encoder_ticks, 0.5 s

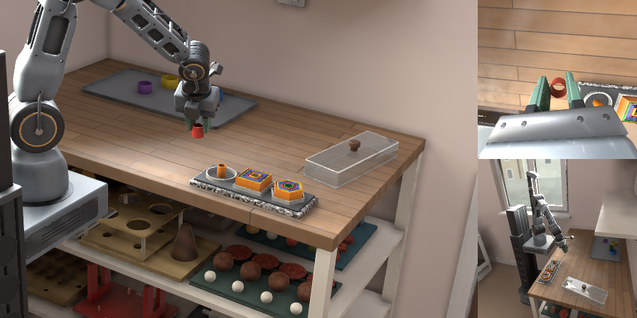R joints 37 8 124 29 38 -74, 409 -196 103, 36 10 -93, 26 -97 -1, 28. Torso joints 469. Base. Camera -1087 -1094 827, 80 42 -42, 49 -87 7
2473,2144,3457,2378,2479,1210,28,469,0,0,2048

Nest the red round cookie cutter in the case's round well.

2652,2199,3393,2379,2540,1067,22,469,0,0,2048
